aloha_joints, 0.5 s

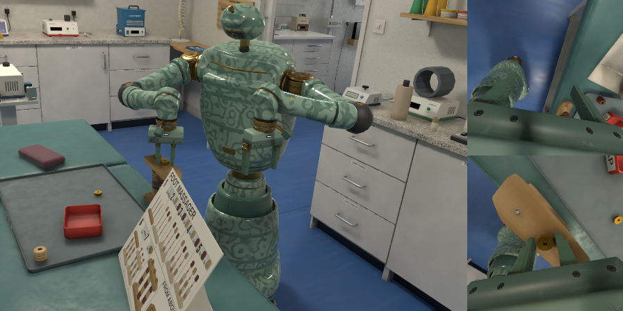R joints 85 15 -74 94 119 -129 -98, 496 -35 872, 0 -2 -100, 62 -78 2, 35. L joints 97 63 -75 113 135 -124 -19, 468 308 947, 0 0 -100, 92 -39 0, 95. Torso joints 237. Base. Camera 1546 873 1463, -79 -48 -37, -55 83 8
[1.687, 1.099, -1.314, 1.977, 2.353, -2.167, -0.339, 0.86, 1.480, 0.269, -1.292, 1.645, 2.081, -2.248, -1.703, 0.32, 0.237, 0.000, 0.000, 0.000]

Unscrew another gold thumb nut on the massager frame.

[1.687, 1.099, -1.314, 1.977, 2.353, -2.167, -0.340, 0.86, 1.611, 0.297, -1.454, 1.640, 2.085, -2.034, -0.733, 0.32, 0.237, 0.000, 0.000, 0.000]
